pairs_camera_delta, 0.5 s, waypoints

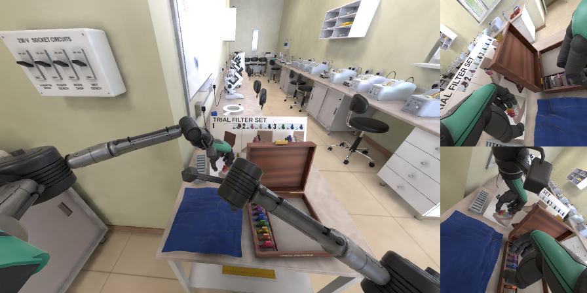R 48 157 435, 2 82 57, 26 -56 79, 41, tips 15 19 125, 21 74 125, 4 75 126, -12 75 122, -28 77 109. L 7 77 580, -1 79 62, -86 30 -40, 40, tips 15 -19 124, 21 -74 125, 4 -74 125, -12 -75 122, -28 -77 110. Base. Head 17 31. Camera 570, -2 -82 -57

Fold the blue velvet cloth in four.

R: position x=+0 y=+0 z=+0 grip=+1 thumb thumb_x=+0 thumb_y=+0 thumb_z=+0 index index_x=+0 index_y=+0 index_z=+0 middle middle_x=+0 middle_y=+0 middle_z=+0 ring ring_x=+0 ring_y=+0 ring_z=+0 little little_x=+0 little_y=+0 little_z=+0 | L: position x=+0 y=-1 z=+0 thumb thumb_x=-1 thumb_y=+1 thumb_z=+0 index index_x=+0 index_y=+0 index_z=+0 middle middle_x=+0 middle_y=+0 middle_z=+0 ring ring_x=+0 ring_y=+0 ring_z=+0 little little_x=+0 little_y=+1 little_z=+0 | base forward=-7 left=-46 turn_left=+8.6 | head pan=-0.1 tilt=+0.0
